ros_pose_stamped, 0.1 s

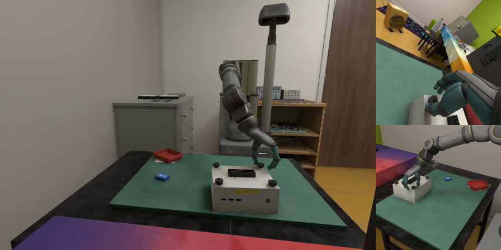R 563 50 763, 0 0 -100, 54 84 0, 33, tips 14 16 105, 20 61 105, 6 62 105. Base. Camera 1182 -65 1010, -96 -19 -21, -20 98 0
pose: {position: {x: 0.5632, y: 0.0500, z: 0.7630}, orientation: {x: -0.280, y: -0.960, z: 0.001, w: 0.001}}
gripper: {position: 0.0328}
thumb: {thumb_x: 0.0141, thumb_y: 0.0160, thumb_z: 0.1049}
index: {index_x: 0.0201, index_y: 0.0610, index_z: 0.1050}
middle: {middle_x: 0.0055, middle_y: 0.0617, middle_z: 0.1048}
base: {forward: 0.0000, left: 0.0000, turn_left: 0.000}

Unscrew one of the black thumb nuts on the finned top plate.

pose: {position: {x: 0.5639, y: 0.0472, z: 0.7625}, orientation: {x: -0.279, y: -0.960, z: 0.002, w: 0.001}}
thumb: {thumb_x: 0.0126, thumb_y: 0.0159, thumb_z: 0.1049}
index: {index_x: 0.0200, index_y: 0.0617, index_z: 0.1050}
middle: {middle_x: 0.0055, middle_y: 0.0616, middle_z: 0.1048}
base: {forward: 0.0000, left: -0.0001, turn_left: 0.000}
